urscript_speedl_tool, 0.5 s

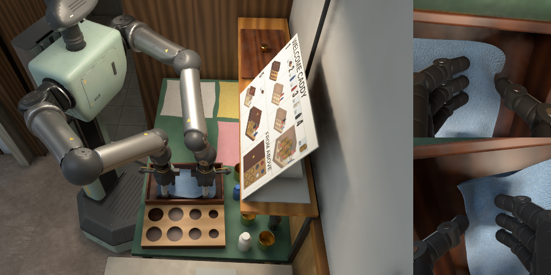R -159 1212 711, 0 100 2, 1 -2 100, 29, tips 0 -24 145, 23 22 147, 0 23 146, -23 22 147. L -7 1217 709, 0 100 1, 1 1 -100, 29, tips 0 24 145, 23 -22 147, 0 -23 147, -23 -22 147. Base. Camera 2065, 0 78 62, 100 0 0

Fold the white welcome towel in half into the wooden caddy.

speedl(in_tool([0.001, 0.003, -0.005, 0.00, 0.00, 0.00]), a=5) # right
rq_move(195) # right
set_thumb([0.000, 0.000, 0.000]) # right
set_index([0.000, 0.000, 0.000]) # right
set_middle([0.000, 0.000, 0.000]) # right
set_ring([0.000, 0.000, 0.000]) # right
speedl(in_tool([-0.001, -0.001, -0.004, 0.00, 0.00, 0.00]), a=5) # left
rq_move(195) # left
set_thumb([0.000, 0.000, 0.000]) # left
set_index([0.000, 0.000, 0.000]) # left
set_middle([0.000, 0.000, 0.000]) # left
set_ring([0.000, 0.000, 0.000]) # left
set_base([0.000, 0.000, 0.000])
